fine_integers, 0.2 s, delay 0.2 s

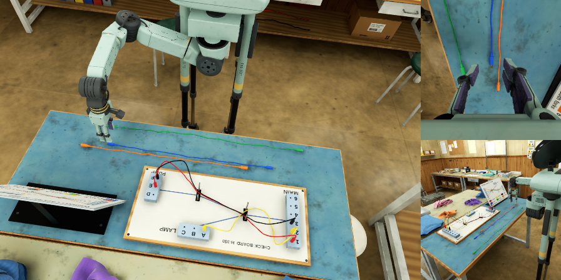R 595 -351 890, 0 -2 -100, 100 -1 0, 50. Base. Camera 1247 90 1860, -58 -3 -82, -14 99 5
59472,-35138,89042,22236,22064,-195,4977,0,0,0

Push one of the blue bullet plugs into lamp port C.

59330,-34617,85505,21960,21777,-763,1876,-1,-1,0
